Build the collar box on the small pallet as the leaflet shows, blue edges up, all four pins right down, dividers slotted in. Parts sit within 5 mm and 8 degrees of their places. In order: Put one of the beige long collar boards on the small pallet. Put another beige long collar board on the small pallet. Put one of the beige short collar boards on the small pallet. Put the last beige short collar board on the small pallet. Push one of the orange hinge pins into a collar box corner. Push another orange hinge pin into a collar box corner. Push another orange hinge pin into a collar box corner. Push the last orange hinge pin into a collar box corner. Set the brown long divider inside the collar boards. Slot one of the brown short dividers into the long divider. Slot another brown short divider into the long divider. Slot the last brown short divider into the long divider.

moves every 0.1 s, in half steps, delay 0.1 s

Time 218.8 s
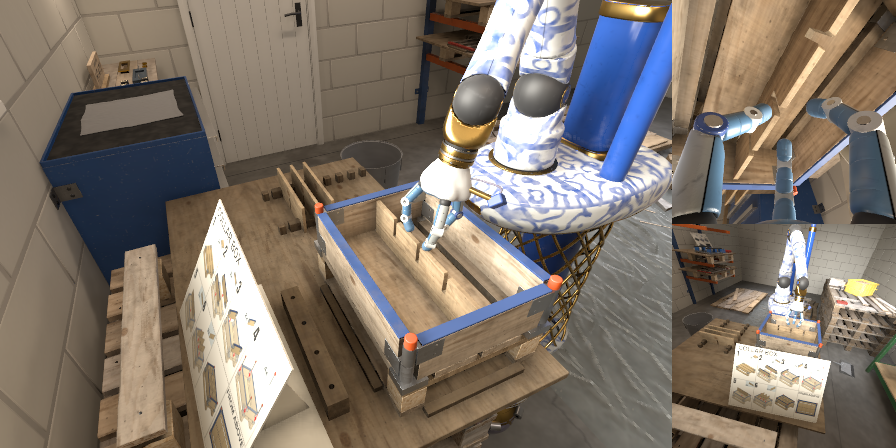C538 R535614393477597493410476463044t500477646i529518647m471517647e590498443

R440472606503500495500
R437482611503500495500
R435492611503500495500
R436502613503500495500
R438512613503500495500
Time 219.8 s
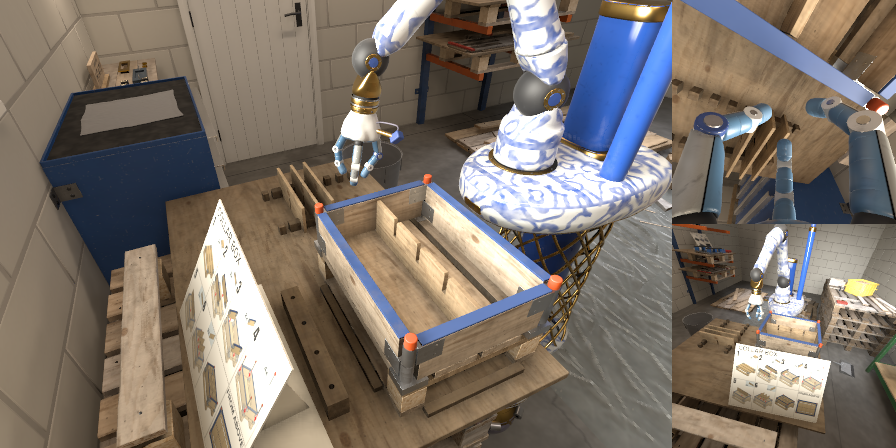C538 R505616448487599495408486462044t500477646i529517647m471517647e575501458

R445560600501500498500
R446566596501500498500
R448568589501500498500
R455566577
R464560564502502499500
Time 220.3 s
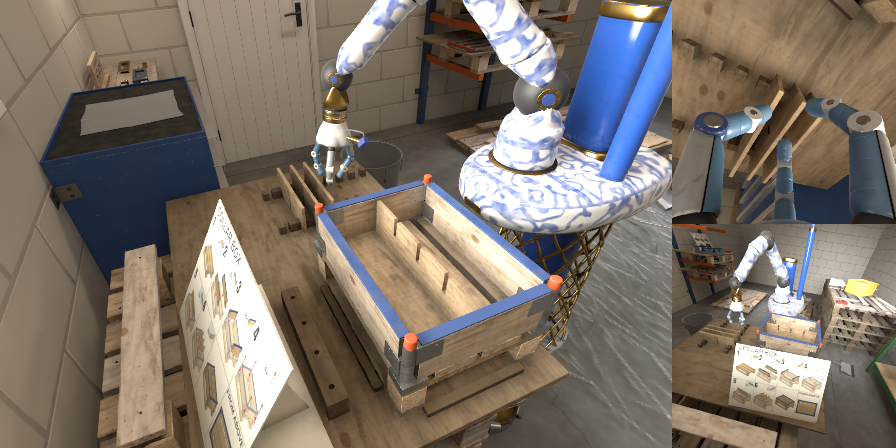C538 R491632474491599495408490462044t500477646i529517647m471517647e556514469

R477546544
R485532527502500499500
R493516510
R497504503
hold
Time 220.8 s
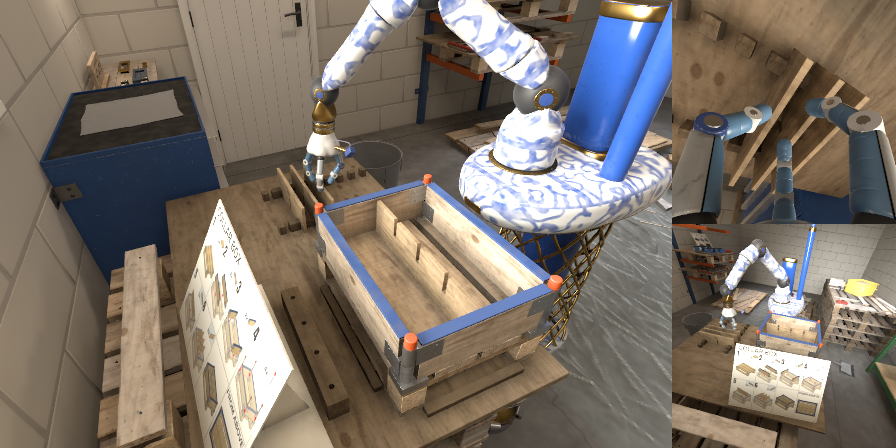C538 R485643485492600496408492462044t500477646i529517647m471517647e548524475

hold
R502510501
R503522503
R503532503
R501534502
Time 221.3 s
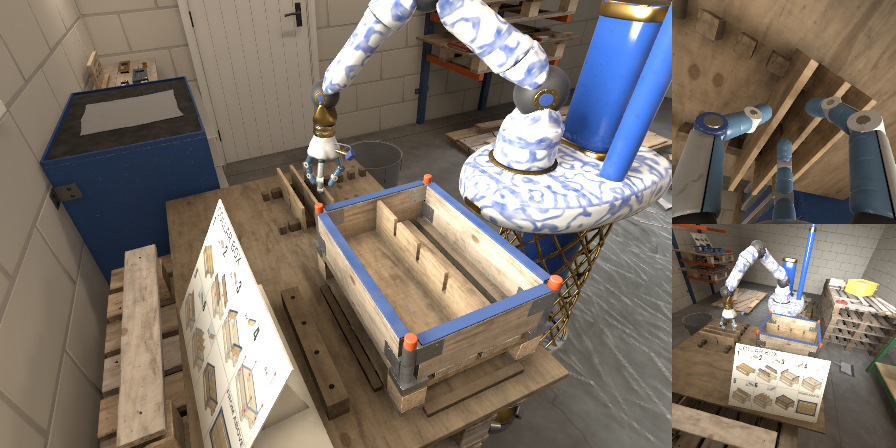C538 R485646486492600496408491462044t500477646i529517647m471517647e547525476

R500530500
R499522498
hold
R500502500
hold
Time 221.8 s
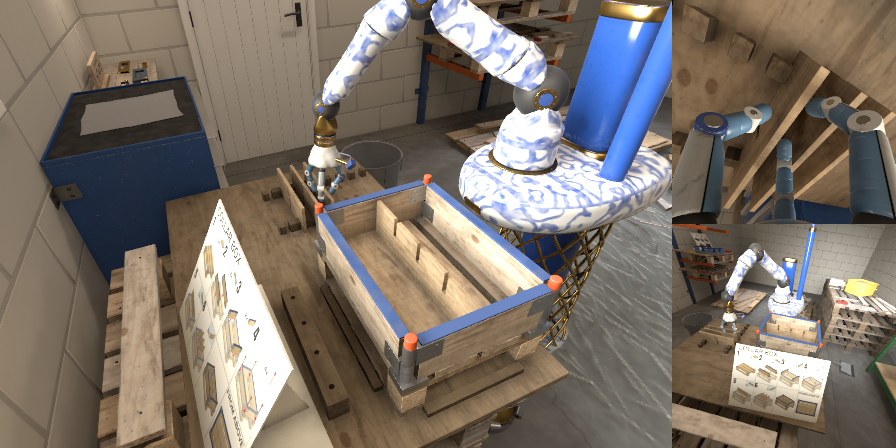C538 R485651486492600496408491462044t500477646i529517647m471517647e544529476

hold
Rt500508500i491495500m508495500
Rt500516498i490494501m509494501
Rt500517497i490494500m509494501
Rt500515496i490494499m511494499
Rt500513496i488493498m510494499
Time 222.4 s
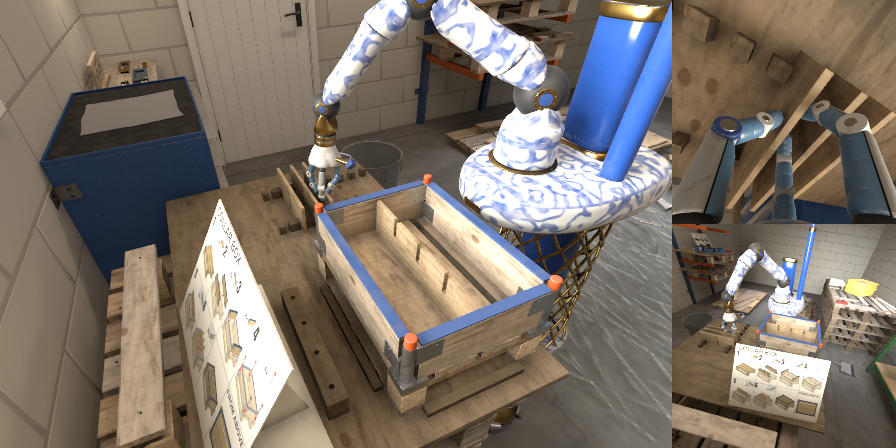C538 R485651486492600496408491462023t500491645i521512648m479513648e544529476

Rt500519492i488492498m512492498
Rt500520490i489489496m511489496
Rt500521488i490487495m510487495
Rt500520489i492487495m508486495
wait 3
R500482500
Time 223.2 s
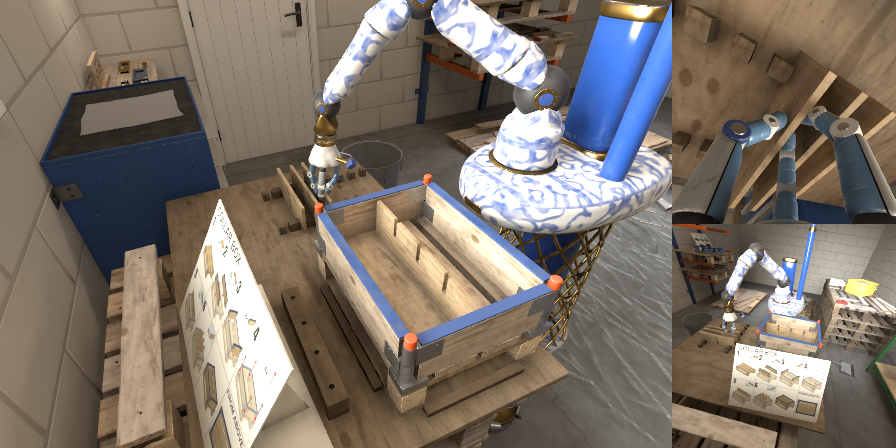C538 R486651486492600496408491462015t500495646i515514649m484514649e544529476

R500464500
R500450500
R501448498
R502452493500504500500
R506456484500510500500
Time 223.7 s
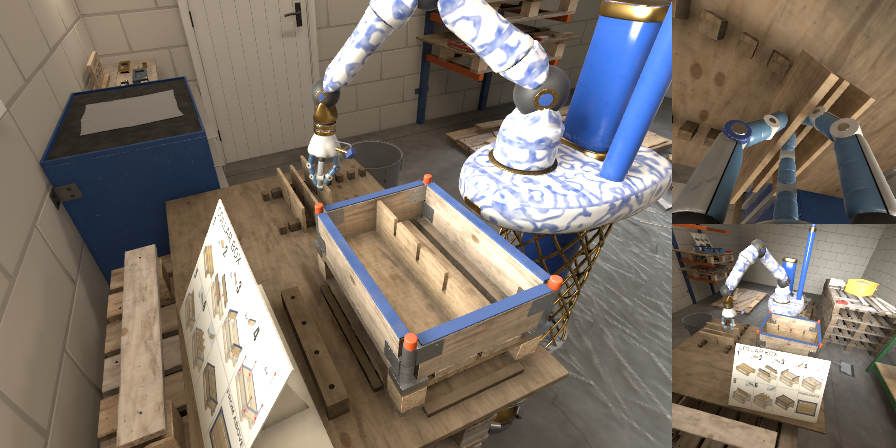C538 R486641485492600496408491463015t500496646i515515649m484514650e549522475

R510448470500516500500
R515432458500524500500
R521414442501532502500
R524404431502538501500
R527404420502542499500
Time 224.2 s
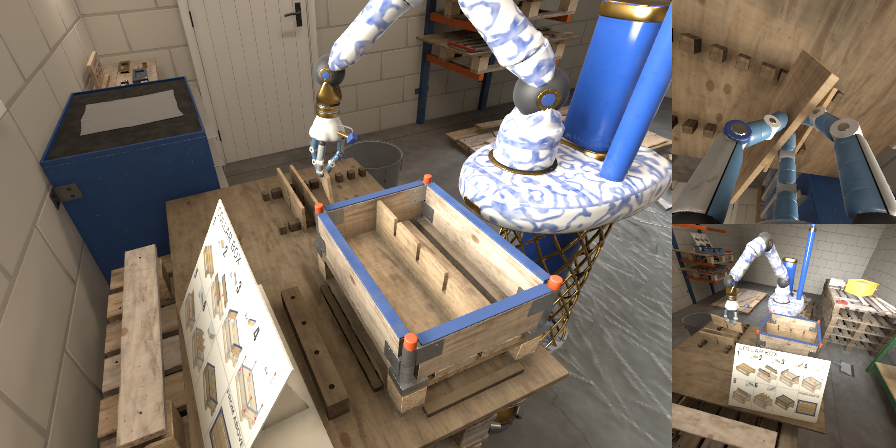C538 R489626477490599498403490480015t500496646i515515649m484514650e558513467

R528406415500546500500
R529412411500548500500
R533418408502550499500
R532430406502550499500
R532442406502552499500
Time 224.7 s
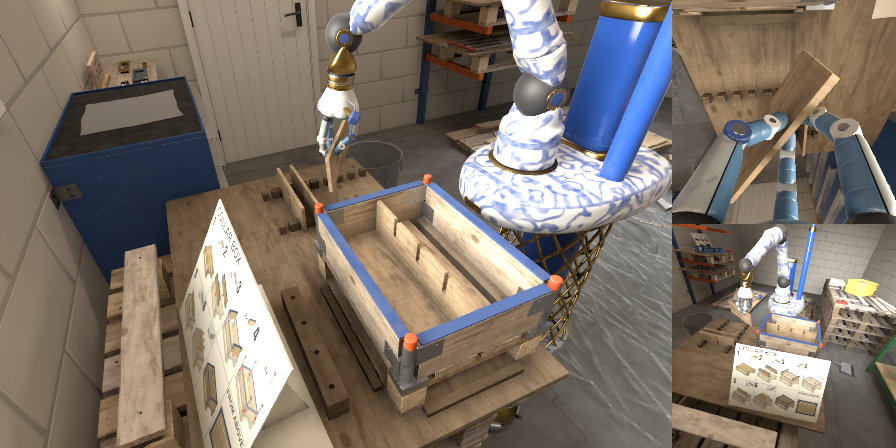C538 R497600452489599504404488526015t500496646i515515649m484514650e578501452

R533454408502552499500
R532464406502550499500
R530478407504550499500
R530490407504552499500
R531504408502552499500
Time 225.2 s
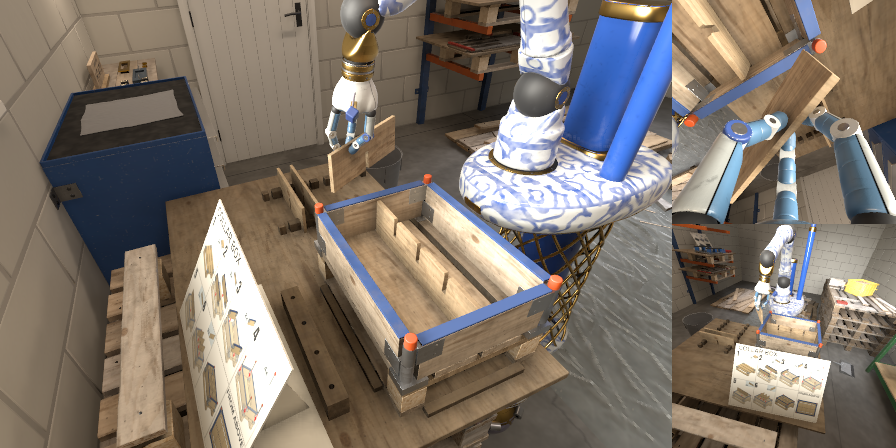C538 R505591427491599511426486566015t500496646i515515649m484514650e583500444

R531516410502550499500
R527528420502544499500
R523536433502536499500
R518532451500526500500
R512524470500518500500
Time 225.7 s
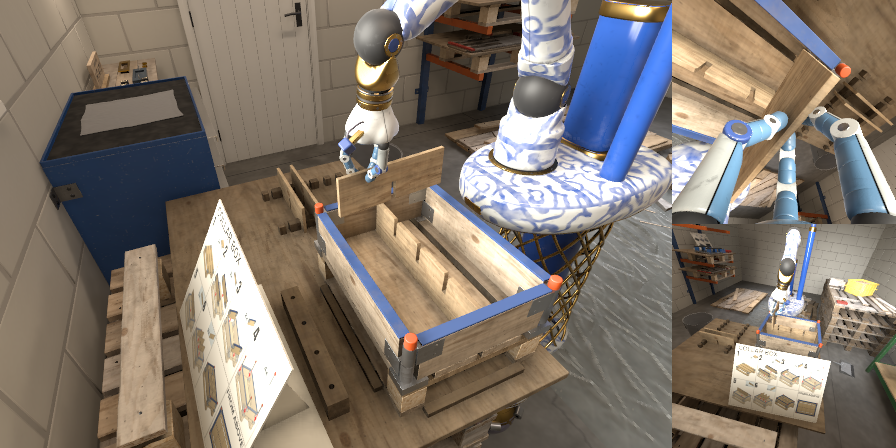C538 R512597407496599516457484589015t500496646i515515649m484514650e581505433

R506514486500510500500
R501504496
hold
hold
hold
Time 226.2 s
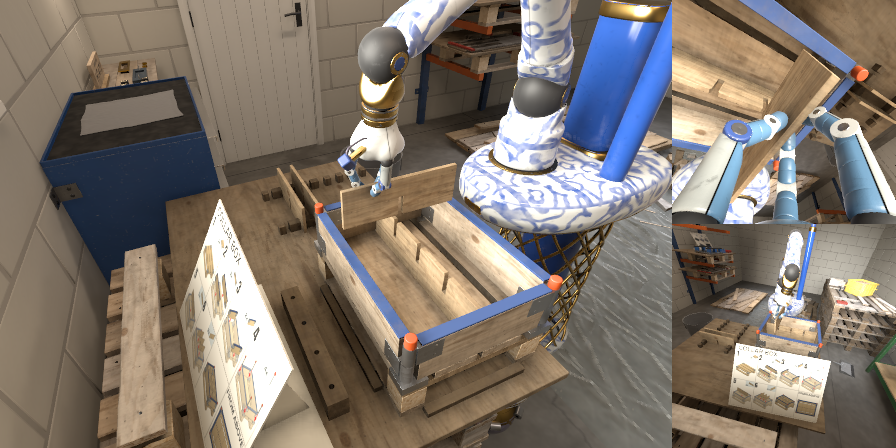C538 R513599404497599516463484592015t500496646i515515649m484514650e580506431

hold
R500502500502498499500
R500506500
R499508498502496501500
R502508499502496501500
R502510499502498501500
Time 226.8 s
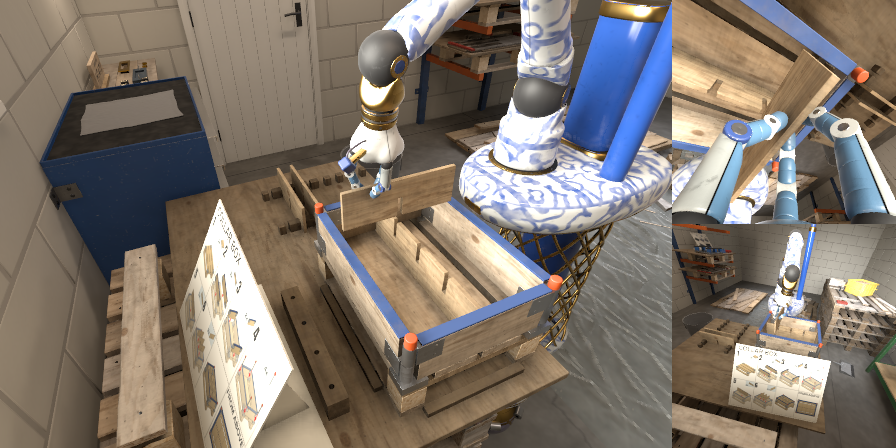C538 R513601404496599517461483591015t500496646i515515649m484514650e580506430

R500514500
R500520500
R501522502
R501522502
R500524500
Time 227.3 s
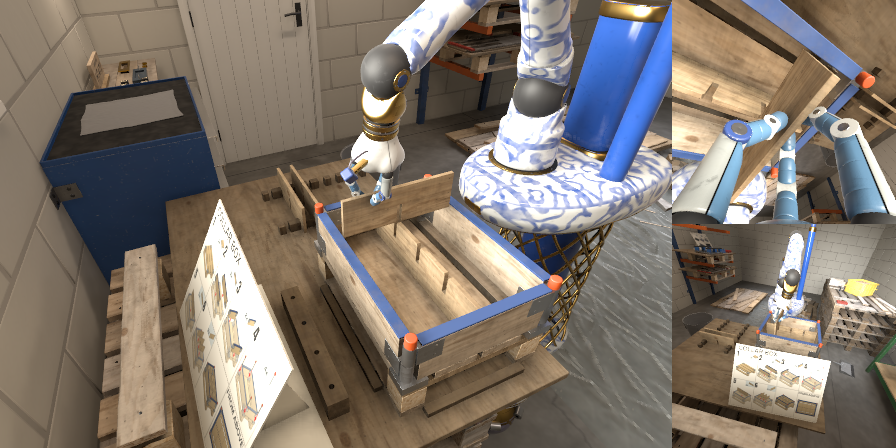C538 R513605404495598518461482590015t500496646i515515649m484514650e579507429

R500530500
R500538500
R500540500
R500542500
R500542500
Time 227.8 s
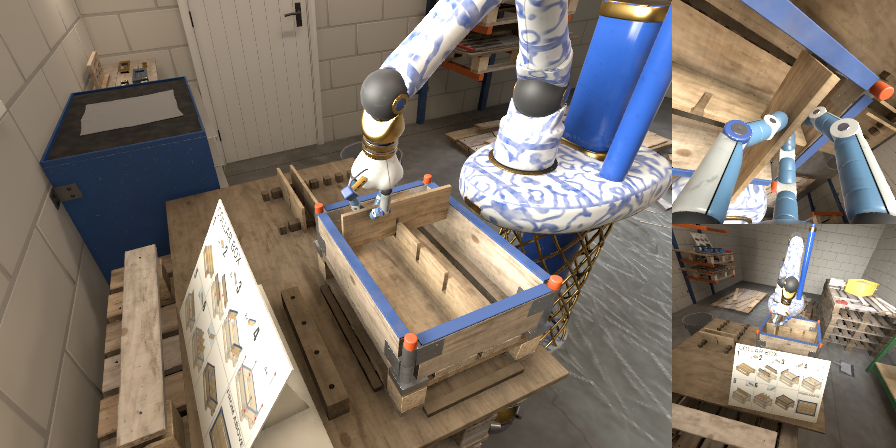C538 R513615404496598518461482590015t500496646i515515649m484514650e576510425

R502540501
R500534500
R500530500
R500524500
R501516502
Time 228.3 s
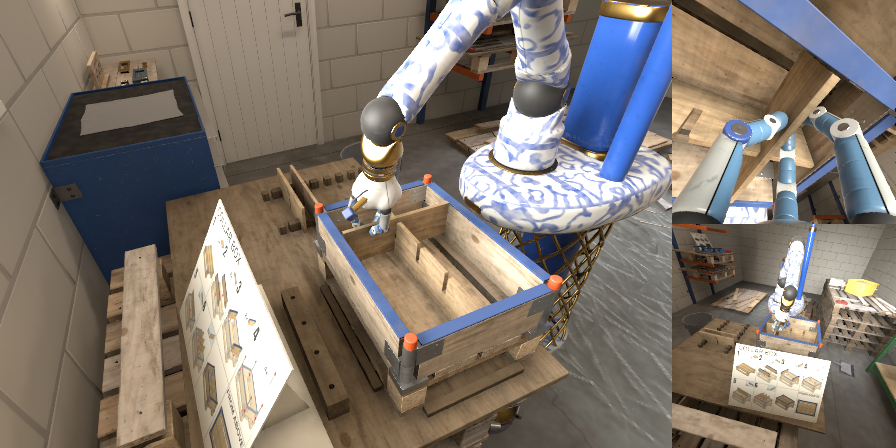C538 R513624404496598518461482590015t500496646i515515649m484514650e573513423

R501508502
hold
hold
Rt500491499i511506500m489507500
Rt500489498i509505499m490506499
Ri509504498
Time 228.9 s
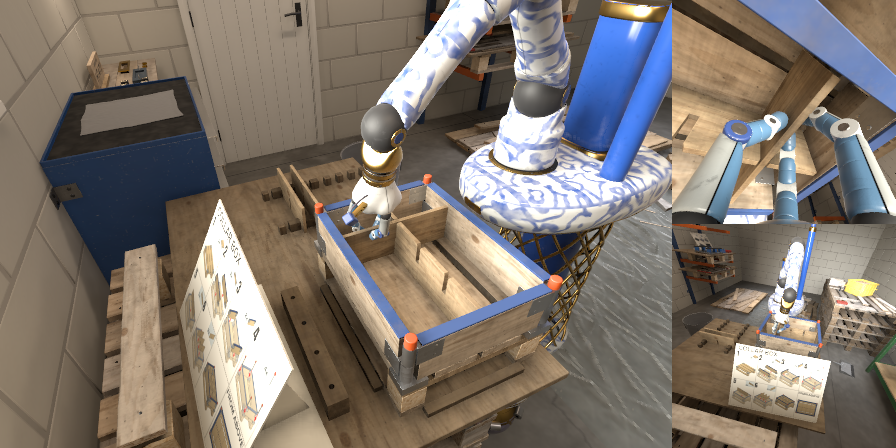C538 R513626404495598518461482590017t500495646i515516649m483515650e572514422

Rt500486500i511505499m491504500
Rt500490502i507500499m495500499
Ri505498500m497498499
Ri501497499m499497498
hold
